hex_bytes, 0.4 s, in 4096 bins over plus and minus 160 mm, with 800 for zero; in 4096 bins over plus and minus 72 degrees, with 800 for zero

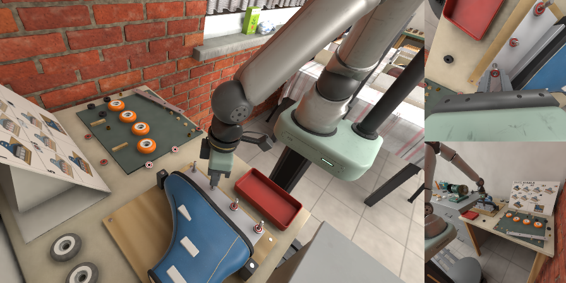R 66 425 318, 0 100 0, -6 0 -100, 21. Base. Camera 526, 10 69 72, 99 -14 0

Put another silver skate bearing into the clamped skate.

805800841802802694FEF800800800
